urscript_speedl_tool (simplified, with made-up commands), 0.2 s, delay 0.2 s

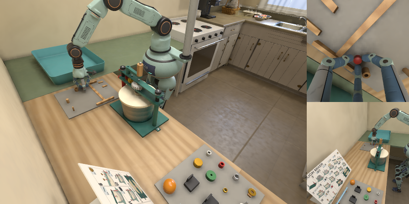R -424 632 867, 0 100 0, -54 0 -84, 25, tips 0 -21 146, 18 10 145, -17 10 145. Base. Camera 661, 5 64 76, 100 -7 0

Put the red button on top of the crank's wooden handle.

speedl(in_tool([0.000, 0.000, 0.000, 0.00, 0.00, 0.00]), a=5)
rq_move(199)
set_thumb([0.000, 0.000, 0.000])
set_index([0.000, 0.000, 0.000])
set_middle([0.000, 0.000, 0.000])
set_base([0.000, 0.000, 0.00])
